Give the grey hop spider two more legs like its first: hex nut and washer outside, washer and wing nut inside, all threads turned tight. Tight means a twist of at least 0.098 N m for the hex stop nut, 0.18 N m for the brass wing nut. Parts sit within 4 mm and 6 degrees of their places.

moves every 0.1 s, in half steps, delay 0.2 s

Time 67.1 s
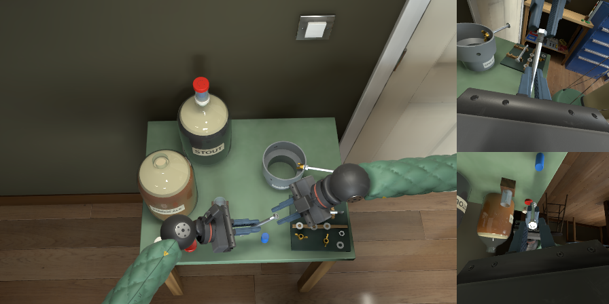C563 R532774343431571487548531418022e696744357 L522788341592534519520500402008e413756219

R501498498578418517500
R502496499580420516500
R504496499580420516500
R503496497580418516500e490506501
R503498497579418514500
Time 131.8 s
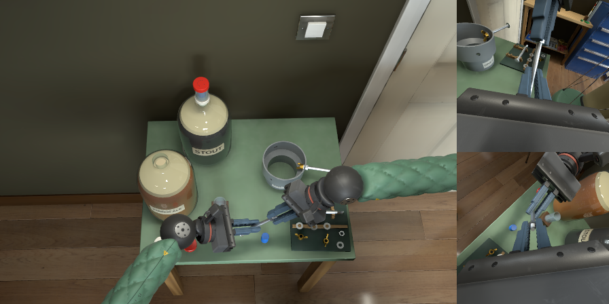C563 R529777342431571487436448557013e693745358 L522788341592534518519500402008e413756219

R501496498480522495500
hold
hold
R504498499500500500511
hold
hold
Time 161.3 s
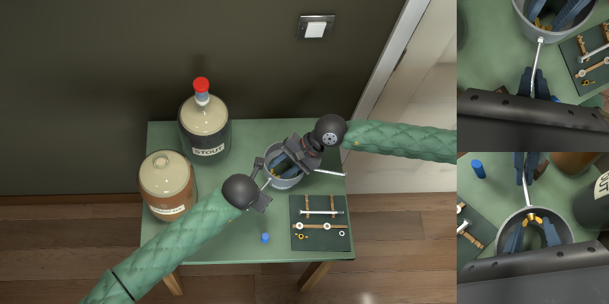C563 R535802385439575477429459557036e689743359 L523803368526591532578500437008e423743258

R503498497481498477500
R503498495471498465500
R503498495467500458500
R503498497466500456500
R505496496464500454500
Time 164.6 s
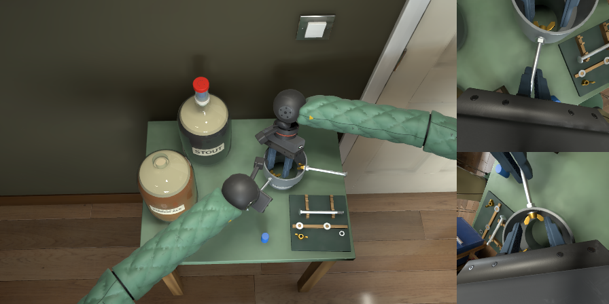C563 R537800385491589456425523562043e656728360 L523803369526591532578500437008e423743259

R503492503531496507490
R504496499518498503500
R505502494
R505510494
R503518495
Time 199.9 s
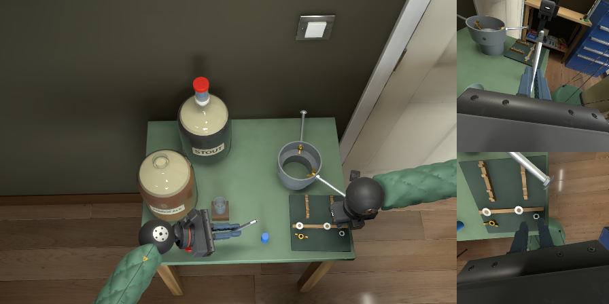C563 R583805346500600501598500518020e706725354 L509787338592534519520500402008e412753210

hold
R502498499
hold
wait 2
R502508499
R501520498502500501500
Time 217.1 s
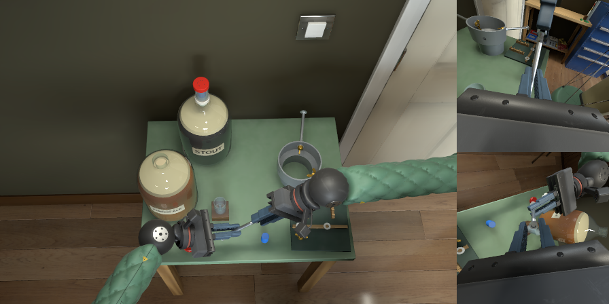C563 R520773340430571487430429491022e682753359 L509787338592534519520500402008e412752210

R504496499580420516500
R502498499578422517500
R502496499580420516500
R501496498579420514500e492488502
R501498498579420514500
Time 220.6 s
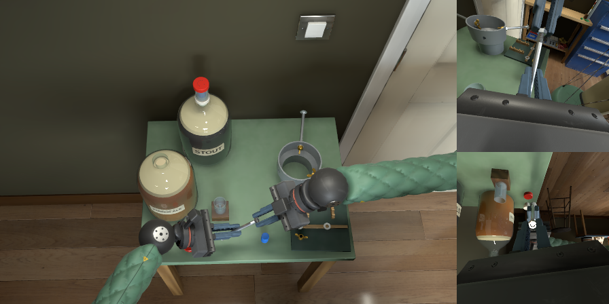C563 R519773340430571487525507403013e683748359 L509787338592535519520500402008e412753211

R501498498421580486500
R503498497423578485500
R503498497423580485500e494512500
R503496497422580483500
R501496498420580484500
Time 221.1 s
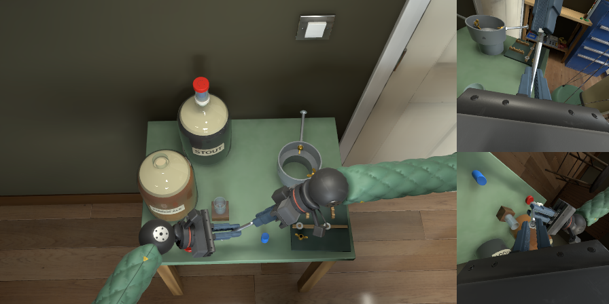C563 R519774340430570487456443431013e682752359 L509787338592535519520500402008e412752211

R501498498421578486500
R501498498421580486500e496516499
R503498497420582484500
R503496497420580484500
R501498498425574487500
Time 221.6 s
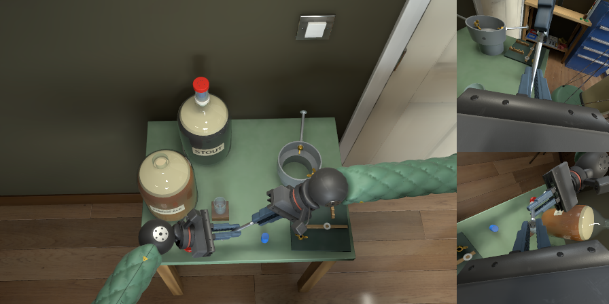C563 R519774340430570487429434524013e682754359 L509787338592534519520500402008e412752211

R501498498434566488500
R501496498454548491500 L502496499500500500500
R501496498478524496500
hold
hold
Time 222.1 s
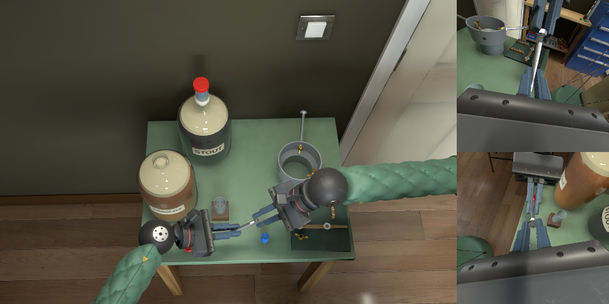C563 R519774340430571486460478589013e681757358 L509787338592534519520500402008e412753211

R503498497524474505510e496496501
R503498497551448510509
R501496498569432513500
R501496498575426515500
R502496499577422515500
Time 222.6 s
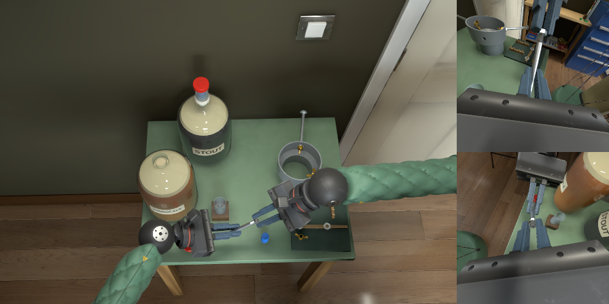C563 R519774340430570486448464578017e682756358 L509787338592534519520500402008e412753211

R504496499579420514500
R504496499579420514500e494490502
R504498499580420516500
R502498499578420517500
R501498498580420516500e494490502
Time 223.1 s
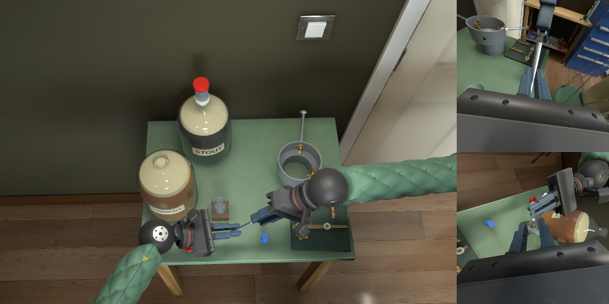C563 R519774340431571487430429491022e682753359 L509787338592534519520500402008e412753211

R501496498579422514500
R502494499582420516500
R504498499580420516500
R504498499577422515500
R503498497579422514500
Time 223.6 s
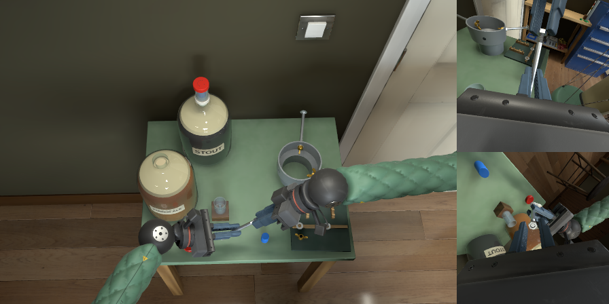C563 R519774340430571487477461411022e682750359 L509787338592534519520500402008e412752211

R501496498579420514500
R501496498579420514500e494492502
R501496498580418516500
R501496498577422515500
R502498499579420514500
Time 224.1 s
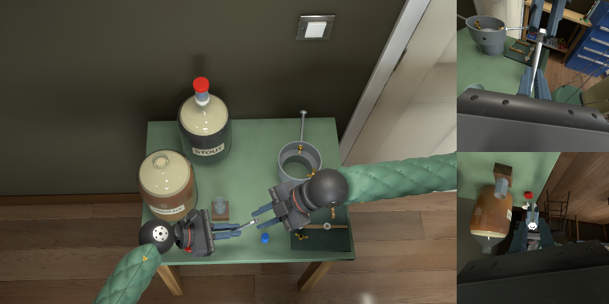C563 R519774340430571487546530416022e683748359 L509787338592534519520500402008e412753211

R502496499579422514500
R503496497580420516500e498498501
R503496497577420515500
R503496497577422515500
R501498498580420516500
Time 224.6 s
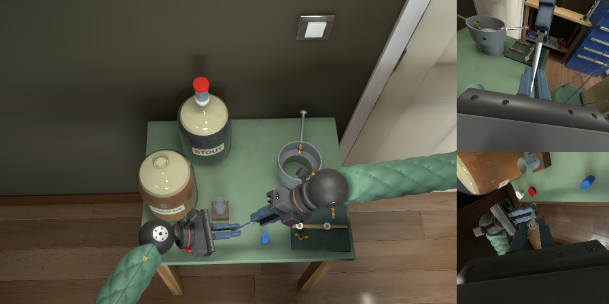C563 R519774340430570487571571501022e683746359 L509787338592534519520500402008e412752211

R502498499579420514500
R502496499575426513500e494494502
R501496498562438513478
R501496498522478504500
R503498497476524495500
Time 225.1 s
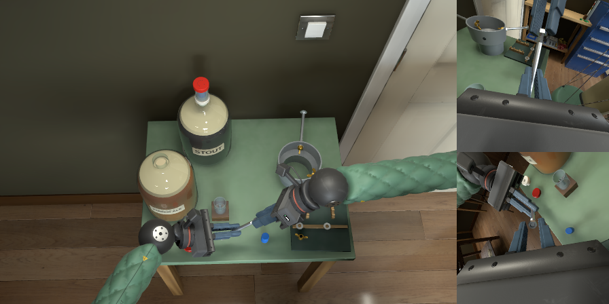C563 R519774340430570487530546584022e683744359 L509787338592534519520500402008e412752211

R503496497442560488500
R502498499427574486500
R502496499423578485500e492512500
R502498499419580486500
R503496497421580486500e494510500
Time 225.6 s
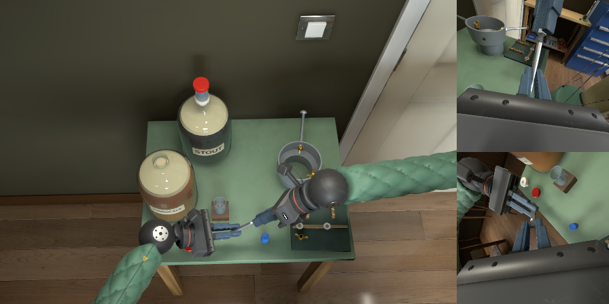C563 R519774339430570487548560564013e683745359 L509787338592534519520500402008e412753211

R503498497423580485500
R501496498421580486500
R502498499421578486500e492512500
R502498499420580484500
R504498499421580486500
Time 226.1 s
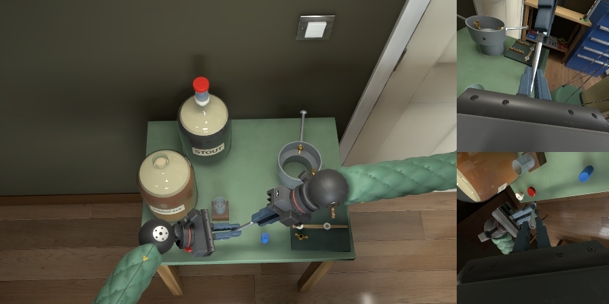C563 R519774339430570487570564469013e683746359 L509787338592534519520500402008e412752211

R503496497423580485500
R504498499421580486500
R501496498421580486500
R504498499421580486500e496514499
R503496497421580486500
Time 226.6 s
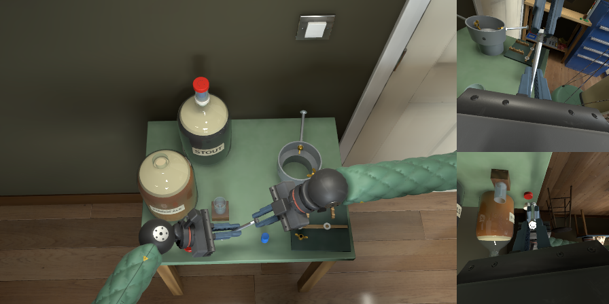C563 R519774339430570487525507403013e682748359 L509787338592534519520500402008e412753211

R503498497420580484500
R503498497420580484500
R501498498421580486500
R503498497421580486500e496514499
R503496497423578485500
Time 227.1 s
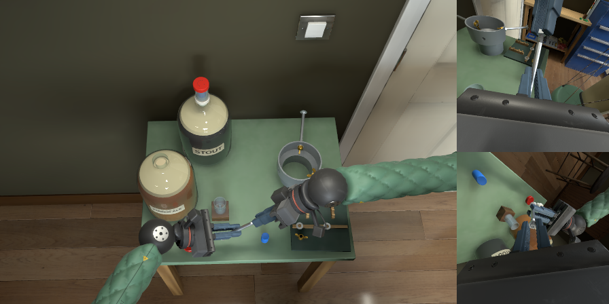C563 R519774339431571487456443430013e682751359 L509787338592534518519501402008e412752211

R503496497423578485500
R501498498421578486500
R501498498418580484500
R501498498421580486500e491516498
R503496497425576487500
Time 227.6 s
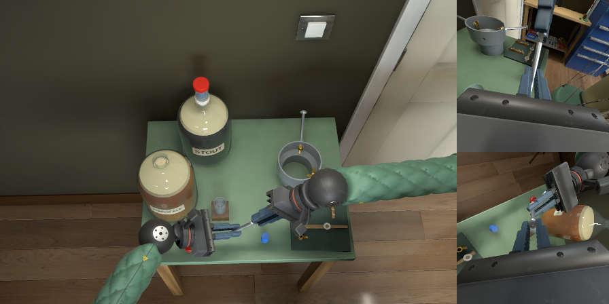C563 R519774339430570487429434524013e682754359 L509787338592534518519501402008e412753211

R503496497434566488500
R503496497454546491500
R501498498478522496500
hold
R501496498500500500500
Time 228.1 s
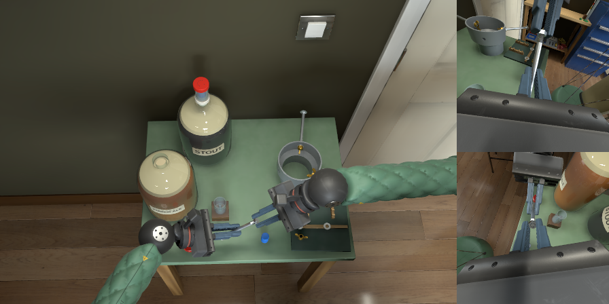C563 R519774339430570487460477589013e681758358 L509787338592534518519501402008e412752211

R503496497500500500510
R503496497515484502509
R503498497540460507500
R502496499560440512500
R502498499571428515500e499488502
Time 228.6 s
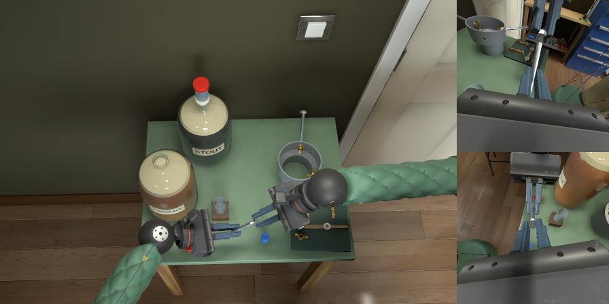C563 R519774339430570486459476588019e681758358 L509787338592534519520501402008e412752211

R502496499577422515500
R504496499580420516500
R503496497580420516500
R504498499580420516500
R502496499582420516500
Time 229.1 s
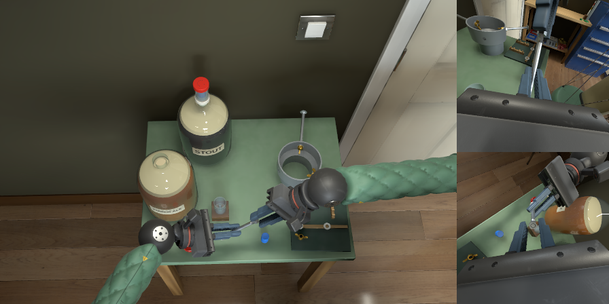C563 R519774339430571486428433520022e682754359 L509787338592534519520500402008e412752211

R502496499579420514500e492488502
R501496498579420514500
R502496499580420516500
R504498499580420516500
R504496499580420516500e496492501
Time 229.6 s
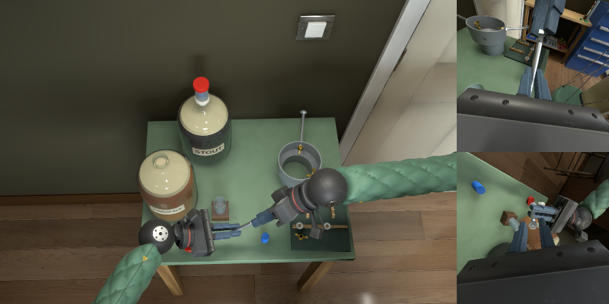C563 R519774340431571487458445427022e682751359 L509787338592534519520500402008e412752211

R501496498579420514500
R501496498580420516500
R501496498580420516500
R504498499577422515500
R502496499577422515500e494490502
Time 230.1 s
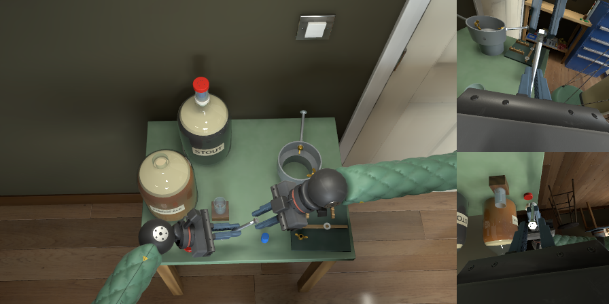C563 R519774339430570487528510405022e682748359 L509787338592534519520500402008e412752211

R501496498579420514500
R501496498579422514500
R503498497580420516500
R504496499580420516500
R504496499577420515500
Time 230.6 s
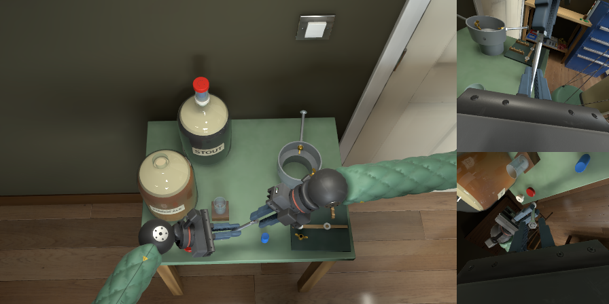C563 R519774339430570487571565472022e683745359 L509787338592534519520500402008e412753211

R501496498579420514500e494496502
R501498498579420514500
R501496498575424515500
R501496498569430513500
R502496499542458508478
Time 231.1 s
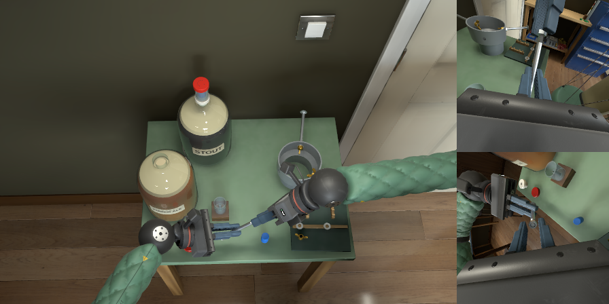C563 R519774340430570487546559567022e683744359 L509787338592534519520500402008e412753211

R502496499496508499500
R504498499454548491500e492502500
R503498497430570487500
R501498498423578485500
R501498498421580486500
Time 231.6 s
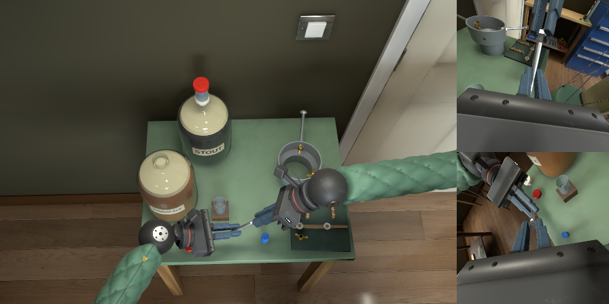C563 R519774340430570487533548582014e683744359 L509787338592534519520500402008e412753211

R501496498421578486500
R503498497419580486500e494512500
R501496498423578485500
R501496498421580486500
R501496498421580486500
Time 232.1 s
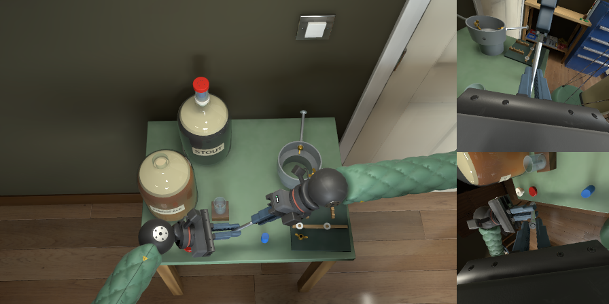C563 R519774340430570487571570496013e683745359 L509787338592534519520500402008e412753211

R504498499421580486500
R504498499421580486500
R501498498421580486500e494514500
R501496498421580486500
R501496498423580485500
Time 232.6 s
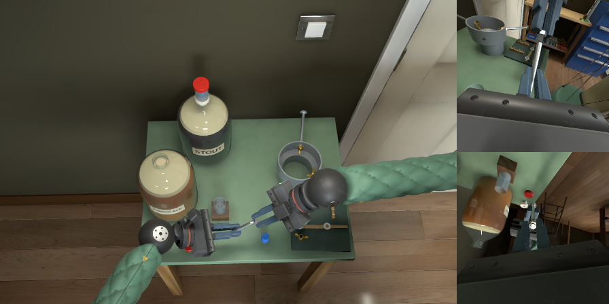C563 R519774340430570487543526413013e682748359 L509787338592534519520500402008e412753211

R501498498423578485500
R502498499421580486500e494514500
R502498499421580486500
R503498497423580485500
R501496498421580486500
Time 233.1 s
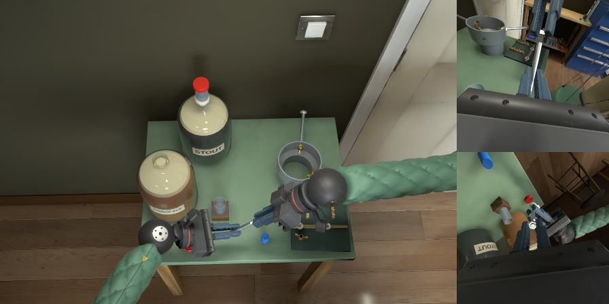C563 R519774340430571487473457414013e682750359 L509787338592534519520500402008e412753211

R501496498423578485500
R502498499420580484500e489516499
R501498498420582484500
R501498498421582486500
R503498497421580486500e493520498
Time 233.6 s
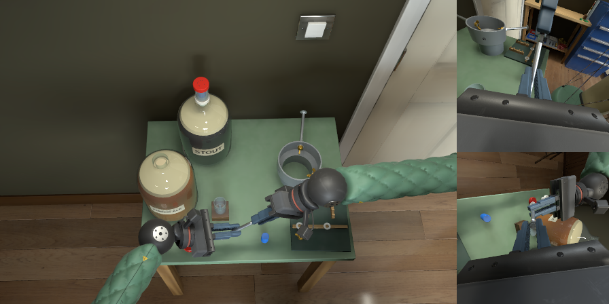C563 R519774340431571486429430495013e681753359 L509787338592534519520500402008e412753211

R502498499423578485500
R502496499430570487500
R501496498445556489500
R501498498467534495500
hold
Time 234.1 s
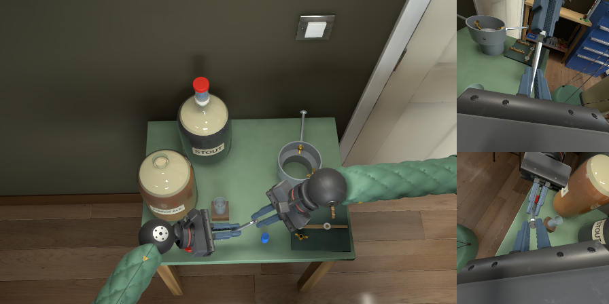C563 R519774340430570486450466580013e681757358 L509787338592534519520500402008e412752211

hold
hold
R503496497524476503510
R503496497550450508509e497488503
R501498498569432513500
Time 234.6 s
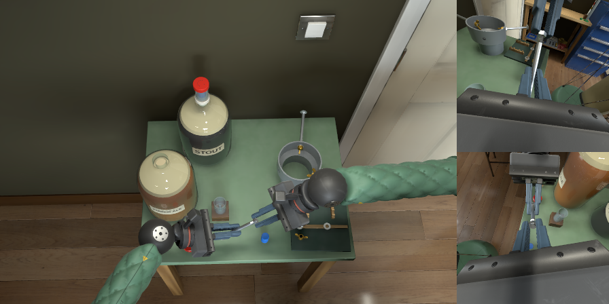C563 R519774340430570486462480590013e681758358 L509787338592534519520500402008e412752211

R502498499575424515500
R502496499577422515500
R504496499577422515500e494488502
R503496497580420516500
R504496499580420516500
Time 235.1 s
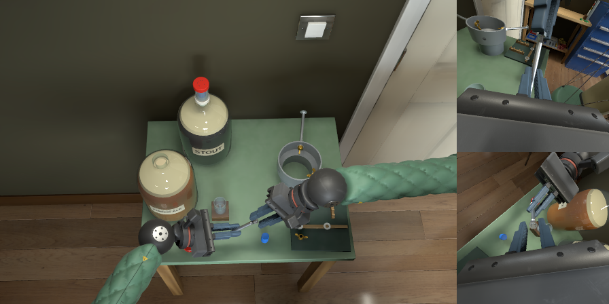C563 R519774340430571486429437532022e681755359 L509787338592534519520500402008e412753211

R502498499580420516500
R502496499580420516500e494490502
R501496498582420516500
R502496499579422514500
R503498497579420514500
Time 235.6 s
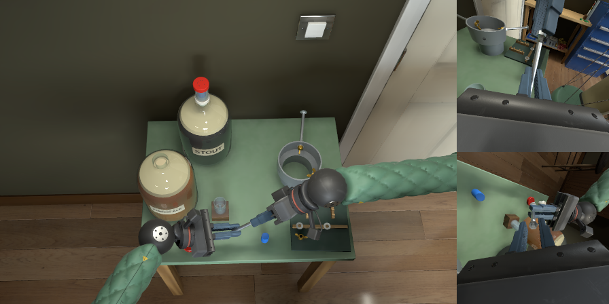C563 R519774339430570486452440436022e682751359 L509787338592534519520500402008e412752211

R504496499579420514500
R502496499577422515500
R502496499577422515500e496496501
R501498498578420517500
R503496497580420516500
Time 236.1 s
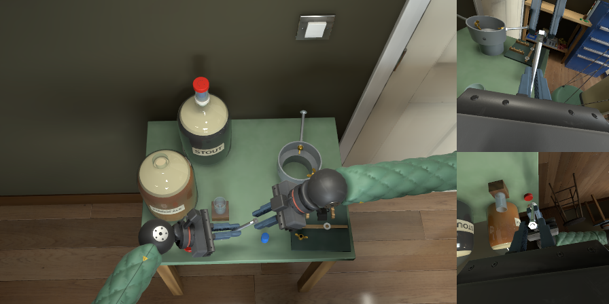C563 R519774340430571487520501402022e682748359 L509787338592534519520500402008e412753211

R503498497579420514500e494492502
R502496499579420514500
R502498499579420514500
R501496498580420516500
R503496497580420516500
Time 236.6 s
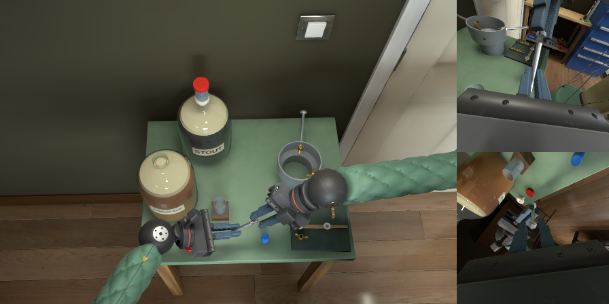C563 R519774340430570487569561461022e682746359 L509787338592534519520500402008e412753211

R503496497579420514500e496498501
R502496499579420514500
R501496498577422515500
R501498498571428515500
R502498499562438513478e496496501
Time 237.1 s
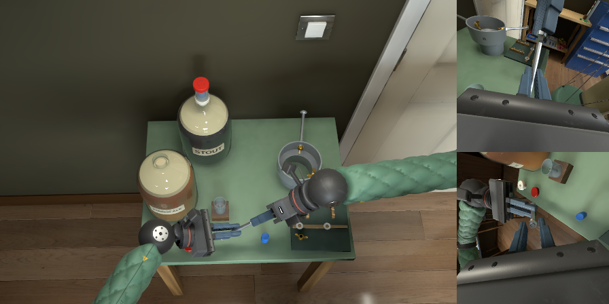C563 R519774340430570487552563558022e683744359 L509787338592534519520500402008e412752211

R502498499522478504500
R503496497476526495500
R503498497442558488500
R501498498427572486500
R502498499421580486500
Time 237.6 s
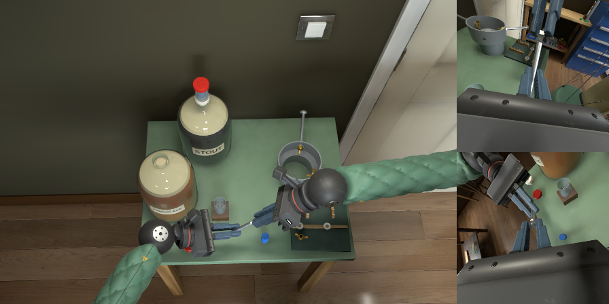C563 R519774340430570487526543587014e683743359 L509787338592534519520500402008e412753211

R501498498423580485500
R503496497421580486500
R501496498421580486500e492510500
R502498499421580486500
R501496498421580486500
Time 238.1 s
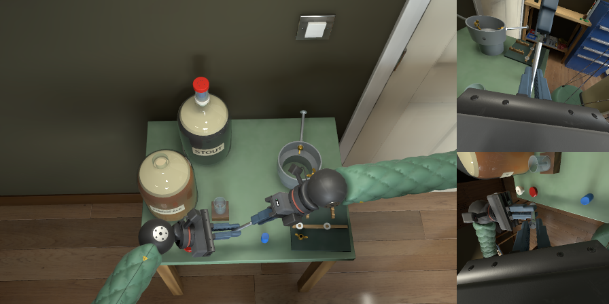C563 R519774339430570487570571508013e682745359 L509787338592534519520500402008e412753211

R503498497421580486500
R501498498421580486500e494516500
R502498499423578487500
R502496499421580486500
R503498497421582486500e494514500
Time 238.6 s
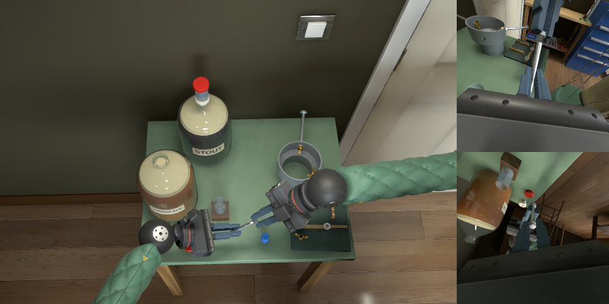C563 R519774339430571487550534420013e682747359 L509787338592534519520500402008e412752211

R501496498421582486500
R501496498420580484500
R502496499420580484500
R502498499421580486500e496516499
R503498497421580486500
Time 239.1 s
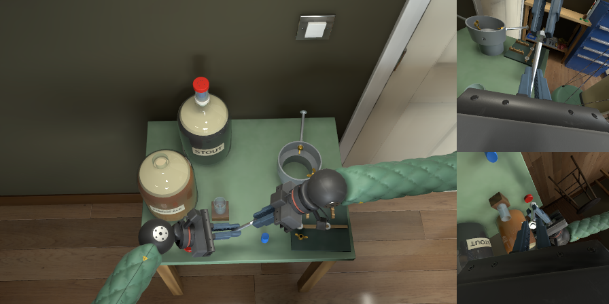C563 R519774339430571487482465408013e682750359 L509787338592534519520500402008e412753211

R503498497423580485500
R501498498423580485500
R501498498421580486500e489514499
R501496498421578486500
R503496497420580484500
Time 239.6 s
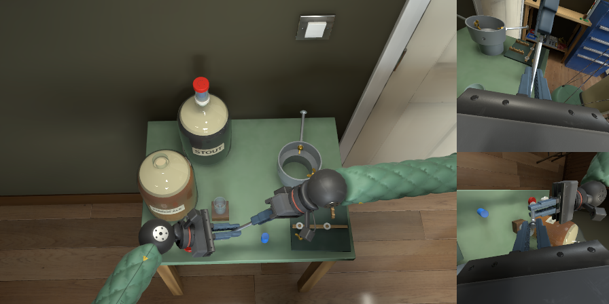C563 R519774339430570487431429484013e681753359 L509787338592534519520500402008e412753211

R501498498421580486500
R501498498425576487500
R502498499434568488500e491516498
R502496499454546491500
R501498498476522497500
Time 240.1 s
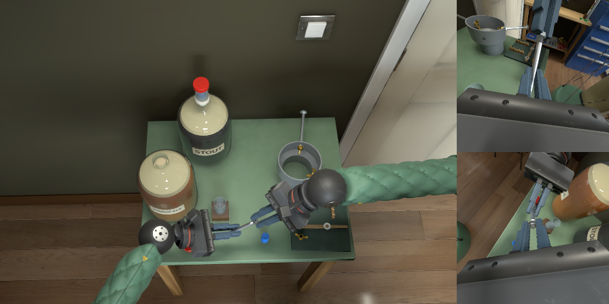C563 R519774339430570487446460574013e681757358 L509787338592534519520500402008e412753211

R503498497494506500500
hold
R503496497502500499510
R501496498516484504509
R501496498540460507500
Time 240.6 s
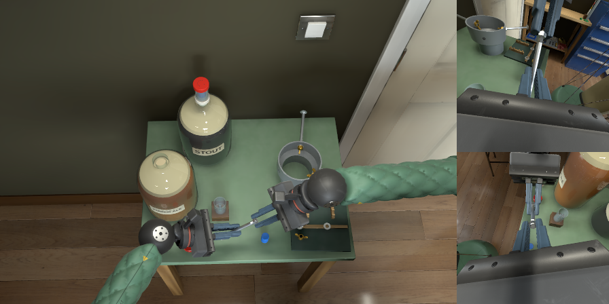C563 R519774339430570486462480590013e681758358 L509787338592534519520500402008e412753211

R502498499560440512500
R502496499571428515500
R504496499577422515500e499486502
R503496497579422514500
R501496498580422516500
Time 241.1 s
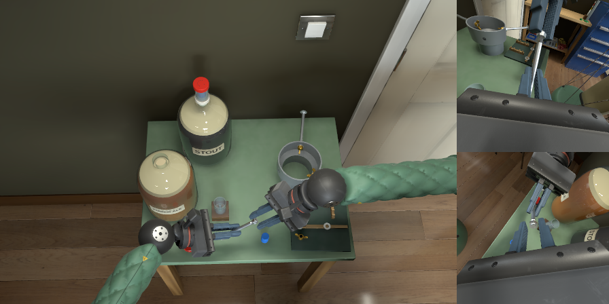C563 R519774339430570486436447556022e681756358 L509787338592534519520500402008e412753211

R501498498577420515500
R502496499577420515500
R502496499580420516500e494490502
R504498499582420516500
R504496499580422516500
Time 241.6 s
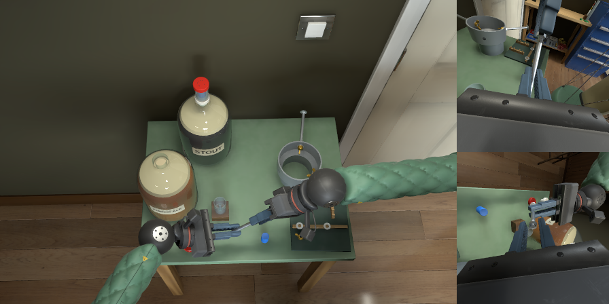C563 R519774339431571486438432461022e681752359 L509787338592534519520500402008e412752211

R504498499580420516500
R502496499580420516500
R502496499577422515500
R501496498579420514500e494490502
R501498498579420514500
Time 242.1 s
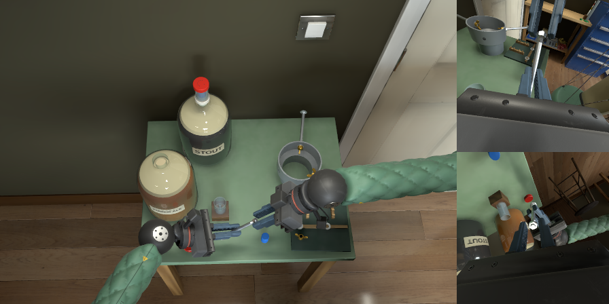C563 R519774340430570487499481402022e682749359 L509787338592534519520500402008e412753211

R501496498579420514500
R504498499580420516500
R504496499580420516500
R504498499579420514500e494492502
R501496498579420514500
